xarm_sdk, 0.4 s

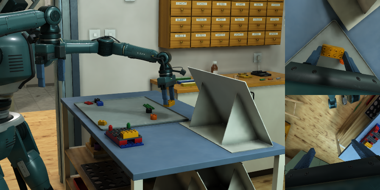R 369 -194 286, 0 0 -100, 0 100 0, 110. L 592 471 89, 14 -3 -99, -18 -98 1, 62. Base. Camera 1049 -1260 503, -32 92 -21, 95 32 0
right.set_servo_cartesian([368.6, -194.1, 286.3, 179.9, 0.0, 180.0])
right.set_gripper_position(850)
left.set_servo_cartesian([592.5, 470.9, 89.3, 179.7, -8.4, -10.6])
left.set_gripper_position(482)
base.move(0.0, 0.0, 0.0)

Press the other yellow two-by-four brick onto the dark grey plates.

left.set_servo_cartesian([553.4, 407.7, 96.6, 179.7, -8.2, -17.2])
left.set_gripper_position(412)
